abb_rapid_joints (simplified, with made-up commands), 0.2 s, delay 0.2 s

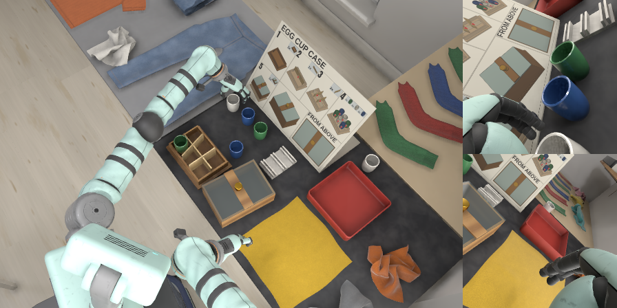R joints 150 44 -96 129 -118 90 -90, 405 9 198, 0 0 -100, 100 0 0, 81, tips 13 -10 103, 18 89 104, 3 90 105. L joints 77 59 -14 26 109 -97 -35, 675 497 64, 0 0 -100, -77 64 0, 61, tips 12 -3 105, 18 -76 106, 3 -76 105. Torso joints 119. Base. Camera 312 -190 1228, 20 39 -90, 89 -46 0
T_ROB_R: MoveAbsJ [149.8,44.5,-95.7,129.2,-118.1,89.5,-90.1], v10, fine, tool0;
T_ROB_R: g_MoveTo 80.6;
T_ROB_R: Set_thumb [12.6,-10.4,103.3];
T_ROB_R: Set_index [17.8,89.0,104.3];
T_ROB_R: Set_middle [3.4,89.6,105.3];
T_ROB_L: MoveAbsJ [77.1,58.6,-13.6,26.4,109.3,-97.1,-35.3], v10, fine, tool0;
T_ROB_L: g_MoveTo 60.8;
T_ROB_L: Set_thumb [12.4,-2.7,104.6];
T_ROB_L: Set_index [17.8,-76.1,105.5];
T_ROB_L: Set_middle [3.3,-76.0,105.0];
Set_torso [118.6];
Set_base [0.0,0.0,0.0];

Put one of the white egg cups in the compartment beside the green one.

T_ROB_L: MoveAbsJ [77.0,57.9,-13.6,25.1,108.7,-95.9,-37.0], v30, fine, tool0;
T_ROB_L: Set_thumb [12.4,-2.6,104.6];
T_ROB_L: Set_index [17.8,-76.3,105.5];
T_ROB_L: Set_middle [3.3,-75.6,105.0];
